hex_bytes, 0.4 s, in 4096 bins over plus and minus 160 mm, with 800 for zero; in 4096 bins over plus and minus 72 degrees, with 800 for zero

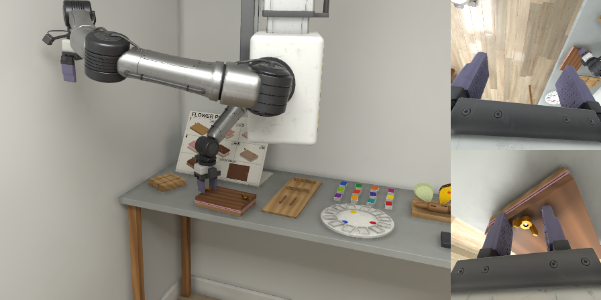R -63 717 1747, 0 100 0, 81 0 58, 43. L -421 213 1388, -3 100 7, 40 -5 92, 94. Base. Camera 774, 0 30 95, 100 -1 0

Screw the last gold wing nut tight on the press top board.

7F97FA8007FF7FFAADD1D800800800800800800000800800800
